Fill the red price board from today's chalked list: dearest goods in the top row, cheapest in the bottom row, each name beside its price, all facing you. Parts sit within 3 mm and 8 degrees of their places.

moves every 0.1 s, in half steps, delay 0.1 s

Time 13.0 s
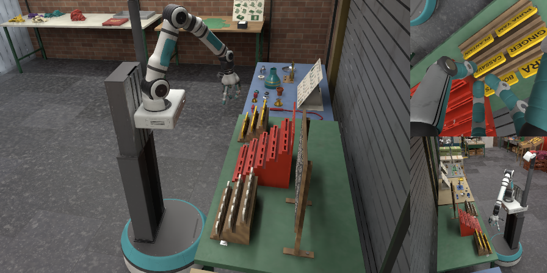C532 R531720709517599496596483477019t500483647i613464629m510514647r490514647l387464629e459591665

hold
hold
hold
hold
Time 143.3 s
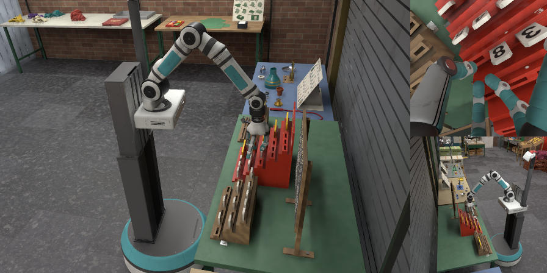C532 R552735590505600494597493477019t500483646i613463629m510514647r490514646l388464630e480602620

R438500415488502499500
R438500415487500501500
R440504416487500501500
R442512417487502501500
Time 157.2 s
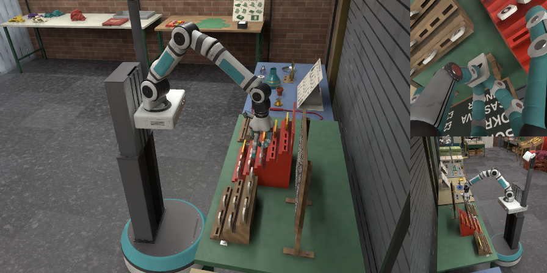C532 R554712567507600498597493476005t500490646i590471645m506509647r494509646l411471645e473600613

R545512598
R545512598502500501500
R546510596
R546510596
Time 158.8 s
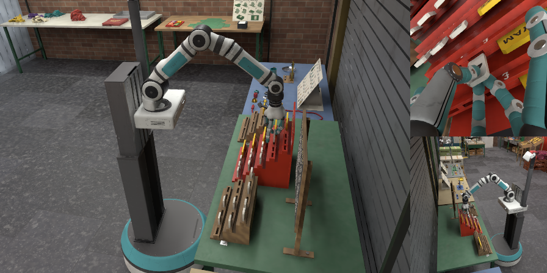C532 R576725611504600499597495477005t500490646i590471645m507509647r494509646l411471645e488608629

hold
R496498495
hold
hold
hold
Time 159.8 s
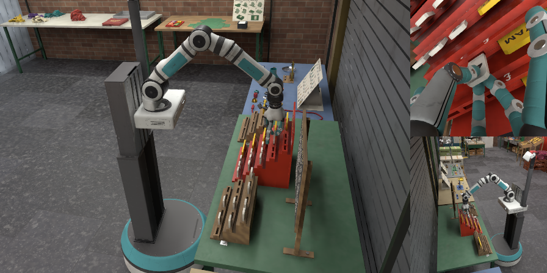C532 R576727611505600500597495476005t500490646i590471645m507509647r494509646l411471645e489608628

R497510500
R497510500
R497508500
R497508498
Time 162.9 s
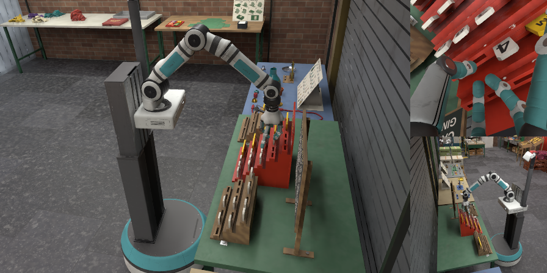C532 R569724596506600501597495476019t500482647i612464630m511515647r490514646l388464629e485606623

R451510397498500499500
R451510397
R450510399498500499500i504499497
R450510399i504499496
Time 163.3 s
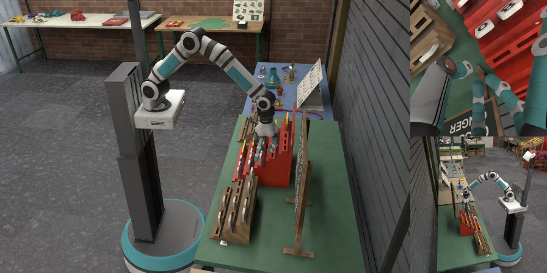C532 R559727574507600500597494476019t500482647i609465633m511515647r490514646l387464629e481606614

R451510397497500498500
R451512397i501499499
R452510400
R452510400498500499500
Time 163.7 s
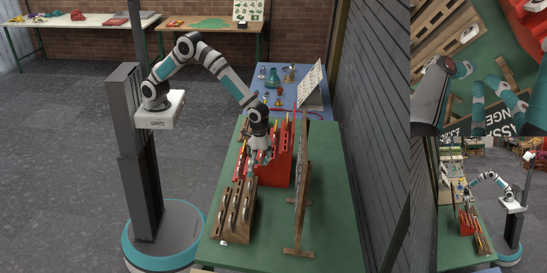C532 R549729552508600499597492476019t500482647i614463628m511515647r490514646l387464629e478608604

R453510398
R450510399497500498500
R452510400
R452510403498500499500
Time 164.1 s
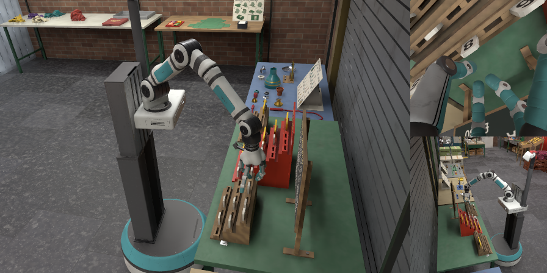C532 R539732530509600498597491476019t500482647i613463629m511515647r490514646l387464629e475613594

R454512404498500499500
R459520418
R469530440498500499500
R482534467
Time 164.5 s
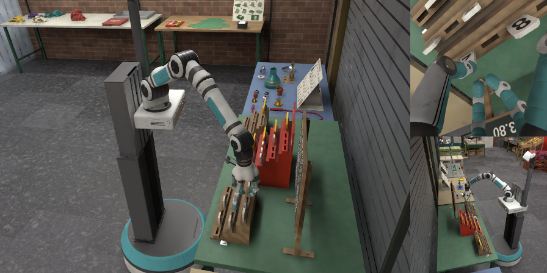C532 R530736510510599498597490477019t500482647i613463629m511515647r490514646l387464629e472621583

R494530488
R497524500
R498522503
R498518503
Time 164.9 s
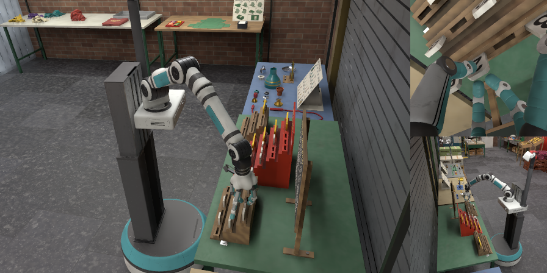C532 R529743507510599498597490477019t500482647i613463629m511515647r490514646l387464629e472626579

hold
hold
hold
hold
hold
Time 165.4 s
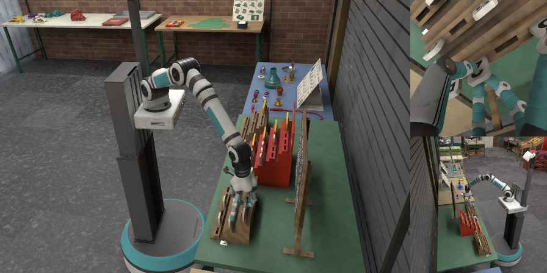C532 R529745507510599498597490477019t500482647i613463629m511515647r490514646l387464629e472627578

hold
R499496504
R500496507
hold
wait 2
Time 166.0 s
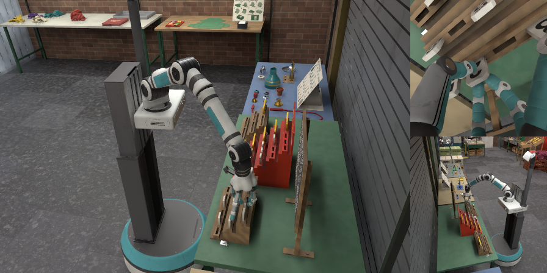C532 R529745508510599498597490477019t500482647i613463629m511515647r490514646l387464629e472627579

R499498502t500503500m498498500r502498500
Rt500505500m497496500r503496500
Rt500505500
Rt500505500m497496500r503496500
Rt500505500m497496500r503496500
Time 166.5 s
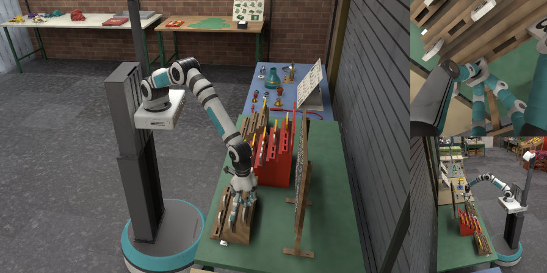C532 R529745508510599498597490477011t500487647i613463629m508511647r492511647l387464629e472627579

Rt500505500m497495500r503496500
Rt500500499m497496499r500499499
Rt500505496i499501501m496495496r504495496l501500501
Rt500511493i496501503m494492493r507491493l504501504
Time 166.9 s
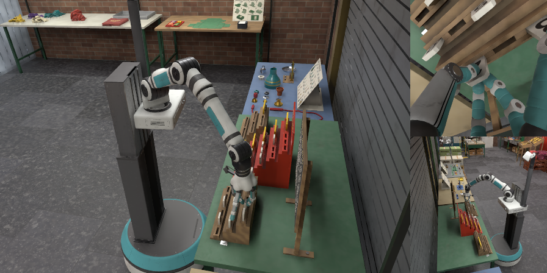C532 R529744508510599498597490477008t500488648i613463629m507509648r493509648l387464629e472627579

Rt500516491i493502506m492490492r509489492l506502505
R499492502i494502505l506502505
R499480502i494502505l506502505
R499468502i494502505l506502505
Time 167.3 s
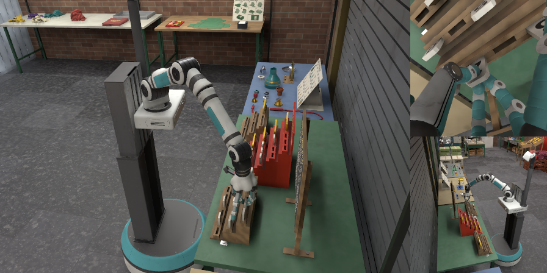C532 R529744508510599498597490477005t500490646i606465635m506509647r494509647l393465634e472627579

R498460503i494502504l506502504
R502454511i494502504l506502504
R511440525i494502504l506502504
R522436548i493502504l507502504
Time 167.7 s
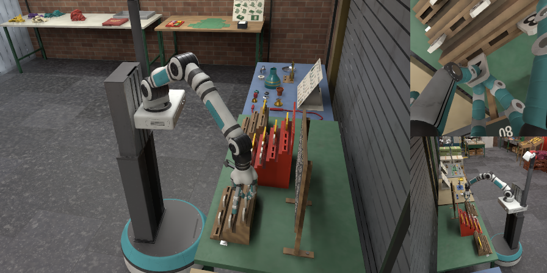C532 R530735509510599498597490477005t500490646i599468640m506509647r494509647l400468639e471622581

R533448574
R541466590500500503500l506502503
R543478596i496502502l505502503
R545486598
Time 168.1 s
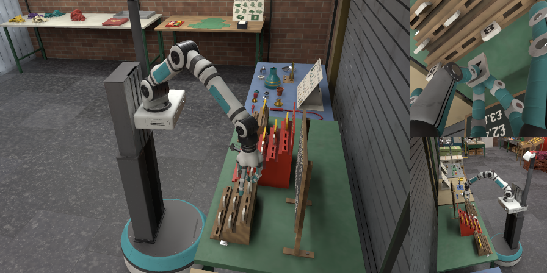C532 R537726525509600497597490477005t500490646i593469643m506509647r494509647l407470643e472613590

R545488600502500501500
R545486600i497501501l502501501
R545486598502500501500
R545488598
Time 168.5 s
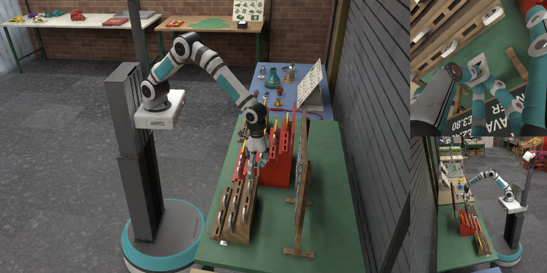C532 R548723546508600498597491476005t500490646i589471645m506509647r494509647l410471645e475608601

R547488599502500501500
R547488599503500502500
R545488598
R545488598502500501500
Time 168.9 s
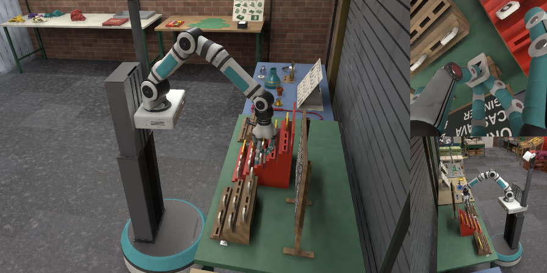C532 R558721567507600499597493476005t500490646i588471645m506509647r494509647l411471645e478605610

R545488598
R545488595502500501500
R542492588
R534500575
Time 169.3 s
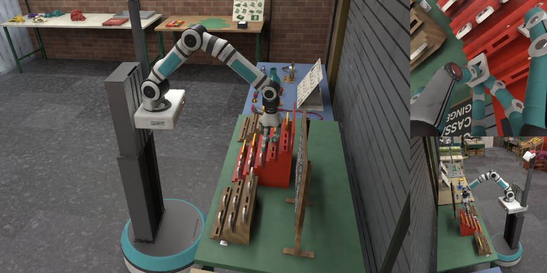C532 R568719588506600499597494476005t500490646i588471645m506509647r494509647l411471645e482604619

R524514552
R512524528500500500500
R503524510
R499518502
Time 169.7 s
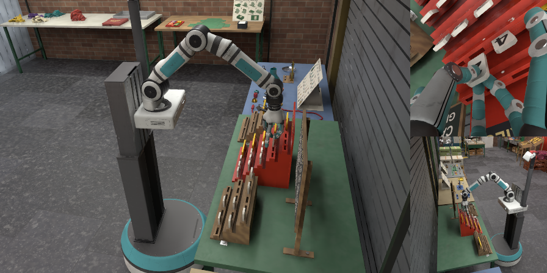C532 R573723598505600498597495476005t500490646i588471645m506509647r494509647l411471645e486606623

R498508499
hold
Rt500513492r507488492
hold
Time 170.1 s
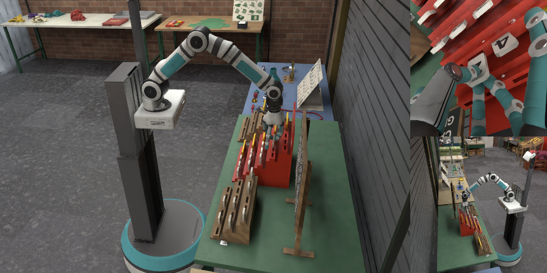C532 R573725598505600499597495476005t500490646i588471645m506509647r494509647l411471645e487608623

hold
hold
R497498498
R495498496
hold
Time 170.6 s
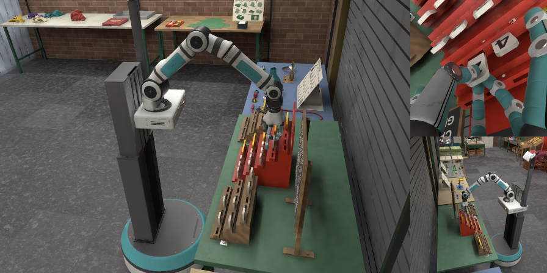C532 R573725597505600499597495476005t500490646i588471645m506509647r493508647l411471645e487608623

R498498499
hold
hold
R498502499500498500500
R497506500498496499500
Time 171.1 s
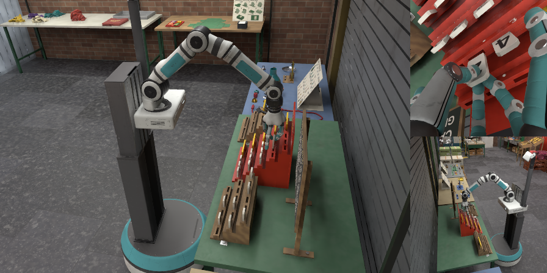C532 R573725597505600499597495476005t500490646i588471645m506509647r493508647l411471645e487608623

R497510500498494496500
R497510500
R497510498
R498510499
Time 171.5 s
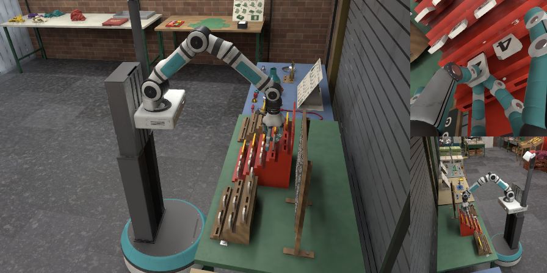C532 R573727597507600498598493479005t500490646i588471645m506509647r493508647l411471645e487608623

R497510500
R497510500
R498510499
R498508499
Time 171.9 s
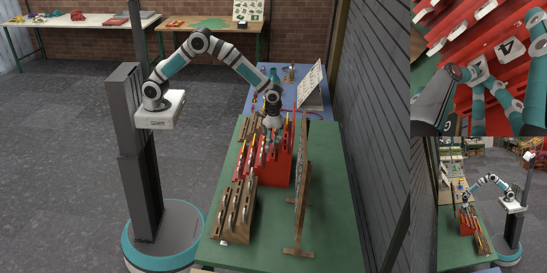C532 R573730597507600498598493479005t500490646i588471645m506509647r493508647l411471645e488609623

R498508499
R497510500
hold
R496502499
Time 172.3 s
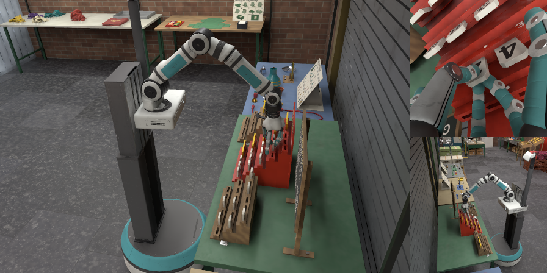C532 R573732597507600498598493479005t500490646i588471645m506509647r493508647l411471645e489610622

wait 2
Rt499512492m494490493r507490493
Rt500506497m497496497r503495497
Rt500499500m500501500r499500500
hold
Rm500501500r499501500
Rt500500499m501501500
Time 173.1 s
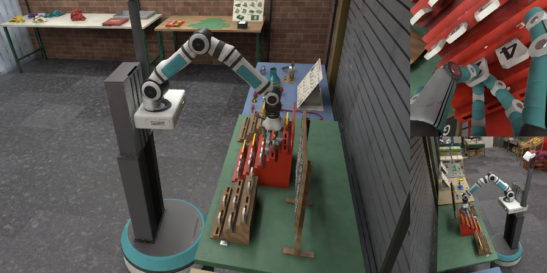C532 R573732597507600498598493479009t500488647i588471645m507510647r492510647l411471645e489610622

Rt500498500m501501500r499502500
R498498499t500494499i504499498m503504499r497505499l496499498
Rt500494500i514495492l487496492
Rt500496500i516495491r498503500l485495491
Rt500499501i513496492l485495490
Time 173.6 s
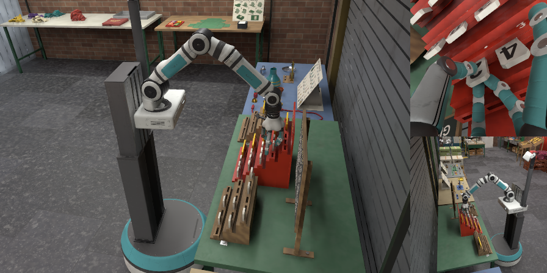C532 R573732597507600498598493479018t500482646i596469641m509513646r490514646l404469642e489610622

R498488499i511496492l488495491
R498474499i509497493l491497493
R495462496l494498495
R492458491i503499497
